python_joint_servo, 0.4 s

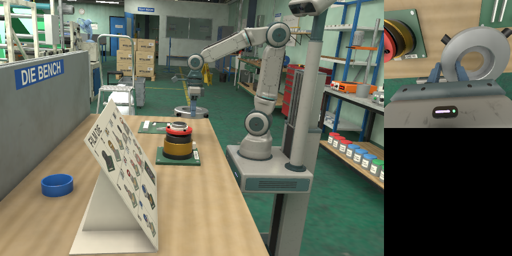R joints 26 -10 20 128 4 62 -8, 361 -14 143, 0 1 -100, 0 -100 -1, 36. Torso joints 428. Base. Camera 499 1352 471, -10 -96 -28, -99 8 6
arm.servo_j([0.454, -0.174, 0.357, 2.227, 0.077, 1.082, -0.134])
arm.gripper.move(0.036)
torso.move(0.428)
base.move(0.000, 0.000, 0.000)

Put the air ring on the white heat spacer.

arm.servo_j([0.344, -0.121, 0.536, 2.051, 0.066, 1.191, 0.178])
arm.gripper.move(0.026)
